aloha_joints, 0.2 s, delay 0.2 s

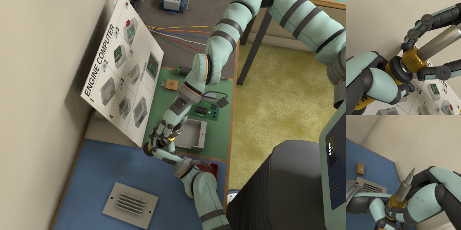R joints 89 64 -84 116 77 -32 41, 484 -47 996, 9 24 -97, 58 78 25, 19, tips 12 23 104, 18 55 105, 3 54 105. L joints 36 17 -55 89 88 37 12, 519 -86 959, 34 -92 20, -92 -37 -14, 0, tips 12 -40 100, 17 -34 102, 3 -37 102. Torso joints 249. Base. Camera 458 321 1736, 3 -51 -86, -98 -17 6
[0.636, 0.290, -0.954, 1.558, 1.535, 0.649, 0.212, 0.00, 0.012, -0.040, 0.100, 0.017, -0.034, 0.102, 0.003, -0.037, 0.102, 1.547, 1.113, -1.465, 2.028, 1.335, -0.555, 0.724, 0.24, 0.012, 0.023, 0.104, 0.018, 0.055, 0.105, 0.003, 0.054, 0.105, 0.249, 0.000, 0.000, 0.000]

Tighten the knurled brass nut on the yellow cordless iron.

[0.636, 0.290, -0.952, 1.561, 1.549, 0.645, 0.199, 0.00, 0.026, -0.069, 0.080, 0.014, -0.009, 0.082, 0.005, -0.028, 0.096, 1.222, 1.062, -1.180, 2.219, 0.738, -0.979, 1.629, 0.06, 0.016, 0.035, 0.101, 0.018, 0.045, 0.102, 0.003, 0.052, 0.104, 0.249, 0.000, 0.000, 0.000]
